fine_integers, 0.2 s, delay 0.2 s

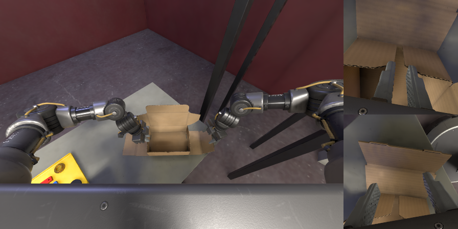R 426 -207 90, 2 21 -98, -92 -37 -10, 64. L 420 141 79, 7 -26 -96, 100 2 6, 18. Base. Head 0 56. Camera 120 0 764, 56 0 -83, 0 -100 0
42621,-20659,9005,-24565,16403,1479,6396,42018,14100,7883,20363,20646,-2088,1790,0,0,0,1,9770

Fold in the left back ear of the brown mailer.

42660,-23583,9326,-26891,12295,605,19,42035,14192,7173,20388,20706,-2101,1891,1,0,5,-9,9768
